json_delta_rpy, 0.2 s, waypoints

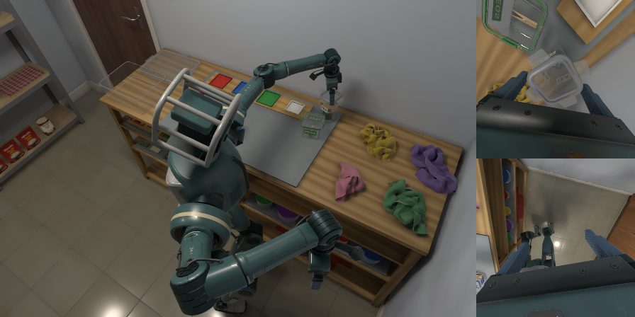R 384 -289 368, 0 0 -100, 0 -100 0, 110. L 472 627 165, 11 1 -99, -6 100 1, 105. Base. Camera 304 -641 1254, -16 61 -78, 99 14 -9

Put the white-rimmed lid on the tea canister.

{"right": {"position": {"x": 0.2, "y": 0.0, "z": -0.2}}, "left": {"position": {"x": 1.6, "y": 0.7, "z": -4.7}, "rotation": {"roll": -0.2, "pitch": 3.5, "yaw": 0.0}, "grip": 0.86}, "base": {"forward": 0.0, "left": -0.1, "turn_left": 0.0}}
